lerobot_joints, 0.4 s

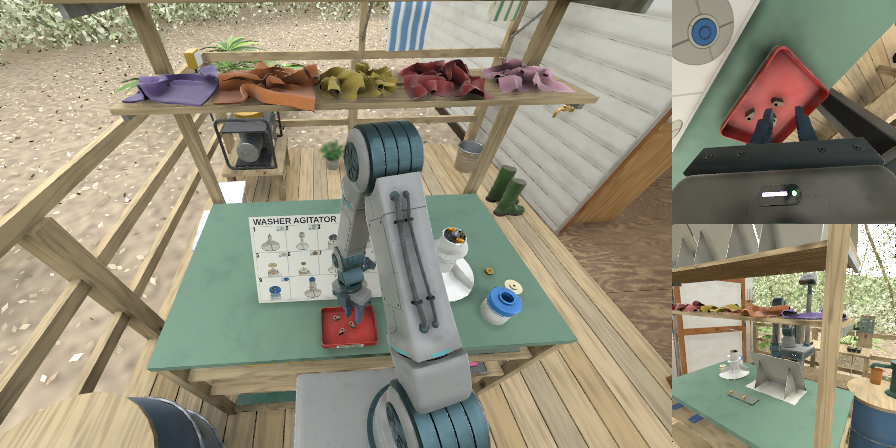R joints -11 42 3 130 -5 25 -117, 353 71 66, -29 -8 -96, -67 -70 26, 31. Torso joints 612. Base. Camera 4 146 825, 70 -4 -71, -6 -100 0
{"j1.pos": -11.4, "j2.pos": 41.7, "j3.pos": 2.7, "j4.pos": 130.2, "j5.pos": -5.3, "j6.pos": 25.4, "j7.pos": -116.5, "grip.pos": 28, "t1.pos": 611.9, "forward.pos": 0.0, "left.pos": 0.0, "turn_left.pos": 0.0}

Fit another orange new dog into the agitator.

{"j1.pos": -0.9, "j2.pos": 33.1, "j3.pos": 2.0, "j4.pos": 130.9, "j5.pos": -8.2, "j6.pos": 29.4, "j7.pos": -123.8, "grip.pos": 28, "t1.pos": 611.9, "forward.pos": 0.0, "left.pos": 0.0, "turn_left.pos": 0.0}
